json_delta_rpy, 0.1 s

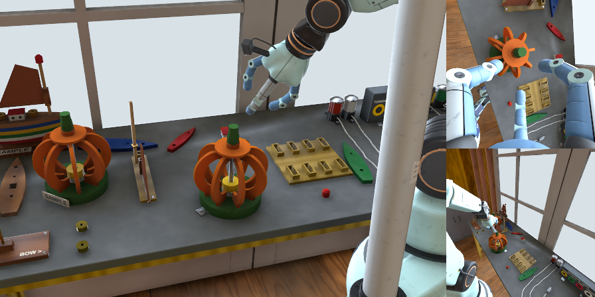R 317 153 299, 46 20 -87, 54 -84 9, 60, tips 0 -38 146, 33 19 146, -33 19 146. Base. Camera -351 691 737, 69 -47 -55, -55 -84 3

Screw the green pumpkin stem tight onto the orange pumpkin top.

{"arm": {"position": {"x": -0.4, "y": -0.2, "z": 0.3}, "rotation": {"roll": 0.1, "pitch": -0.3, "yaw": 0.1}}}
